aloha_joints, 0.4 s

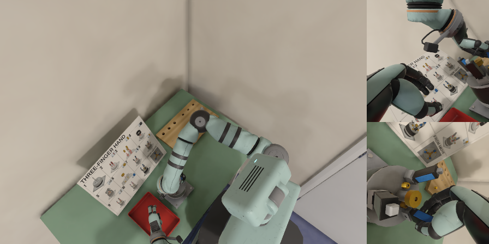R joints 107 22 -106 101 133 -113 158, 361 -65 939, -46 -28 -84, 77 -60 -22, 14, tips 13 25 104, 20 53 105, 5 51 105. L joints 44 78 -79 141 -25 -45 126, 374 131 960, 38 -49 -79, -73 36 -58, 24, tips 13 -21 104, 18 -58 105, 4 -58 105. Torso joints 282. Base. Camera 130 259 2086, 30 -44 -85, -84 -54 -1
[0.768, 1.370, -1.373, 2.462, -0.433, -0.782, 2.205, 0.30, 0.013, -0.021, 0.104, 0.018, -0.058, 0.105, 0.004, -0.058, 0.105, 1.859, 0.387, -1.851, 1.768, 2.315, -1.980, 2.760, 0.18, 0.013, 0.025, 0.104, 0.020, 0.053, 0.105, 0.005, 0.051, 0.105, 0.282, 0.000, 0.000, 0.000]

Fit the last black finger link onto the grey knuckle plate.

[0.768, 1.370, -1.373, 2.462, -0.432, -0.782, 2.205, 0.30, 0.013, -0.021, 0.104, 0.018, -0.058, 0.106, 0.004, -0.058, 0.105, 1.850, 0.384, -1.856, 1.766, 2.305, -1.974, 2.760, 0.00, 0.014, 0.028, 0.103, 0.020, 0.052, 0.104, 0.005, 0.049, 0.104, 0.282, 0.000, 0.000, 0.000]
